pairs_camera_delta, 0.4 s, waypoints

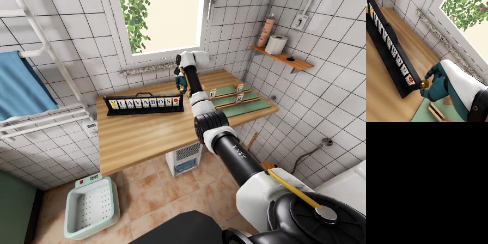R -9 -180 794, -2 70 72, -59 -59 55, 17, tips 14 24 124, 16 68 126, 7 45 69, -10 41 62, -22 41 56. Base. Camera 570, 2 -70 -72

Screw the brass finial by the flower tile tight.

position x=+1 y=+0 z=+0 grip=-15 thumb thumb_x=-14 thumb_y=+11 thumb_z=-1 index index_x=+14 index_y=-11 index_z=-1 middle middle_x=+0 middle_y=+0 middle_z=+0 ring ring_x=+0 ring_y=+0 ring_z=+0 little little_x=+0 little_y=+0 little_z=+0 | base forward=+0 left=+0 turn_left=+0.0
